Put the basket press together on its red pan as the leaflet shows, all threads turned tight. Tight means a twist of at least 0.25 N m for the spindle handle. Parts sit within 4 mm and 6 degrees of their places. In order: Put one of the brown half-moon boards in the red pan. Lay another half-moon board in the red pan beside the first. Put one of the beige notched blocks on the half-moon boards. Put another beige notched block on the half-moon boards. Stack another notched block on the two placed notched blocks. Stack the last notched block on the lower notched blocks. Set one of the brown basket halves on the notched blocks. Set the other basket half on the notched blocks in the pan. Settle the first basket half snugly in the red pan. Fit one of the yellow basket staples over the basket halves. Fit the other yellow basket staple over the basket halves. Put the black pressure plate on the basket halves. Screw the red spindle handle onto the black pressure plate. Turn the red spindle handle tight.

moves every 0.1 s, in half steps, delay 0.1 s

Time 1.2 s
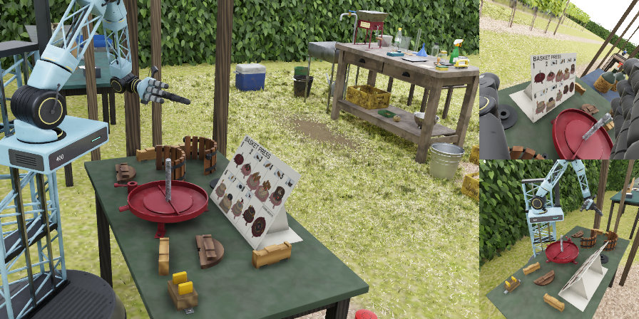C523 R438639719587507451457461418152t500408676i530590678m500590678r470590678e375531699

hold
B495500500
B483500500
B468500500
R494498501 B455500500
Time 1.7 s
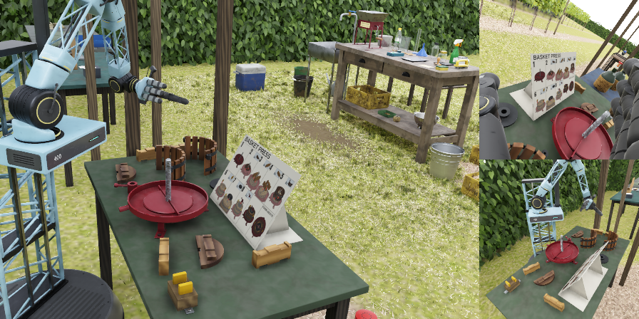C523 R435640720587507451457461419152t500408676i530590678m500590678r470590678e373531700

B446500500
B443500500
B446500500
B455500500
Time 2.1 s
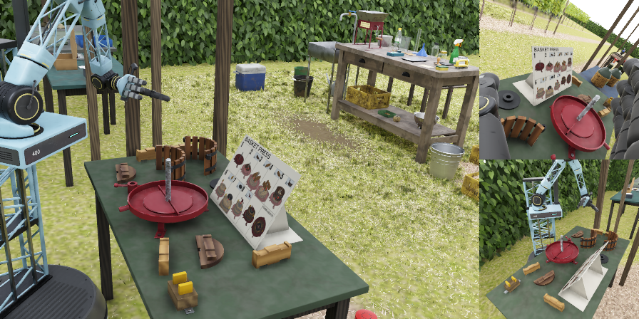C523 R413639727587507451457461418152t500408676i530590678m500590678r470590678e352531707

B467500500
B483500500
hold
hold
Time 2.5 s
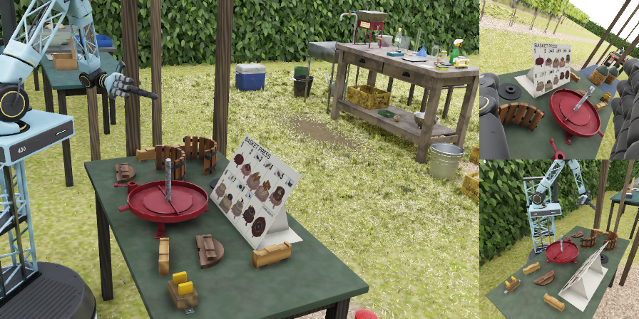C523 R401639731587507451457461418152t500408676i530590678m500590678r470590678e339531711

hold
hold
Ri500501500r500501500
Ri500508497r500508497
